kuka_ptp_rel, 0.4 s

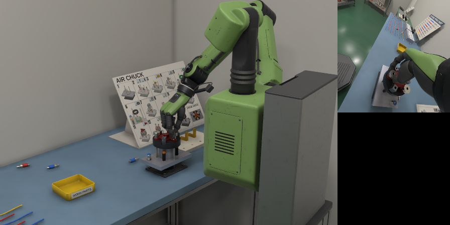R joints -29 137 119 27 87, 425 -221 150, -1 0 -100, 35 94 0, 2, tips 2 35 124, 27 59 126, 7 45 69, -10 42 61. Torso joints 647. Base. Camera -526 1095 778, 56 -76 -32, -80 -59 0

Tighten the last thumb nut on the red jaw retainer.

PTP_REL {A1 0.02, A2 -0.05, A3 0.01, A4 0.00, A5 -0.02}
GRIP(0.0)
SET_thumb({thumb_x 5.7, thumb_y -0.8, thumb_z -2.8})
SET_index({index_x -5.5, index_y 2.1, index_z -0.8})
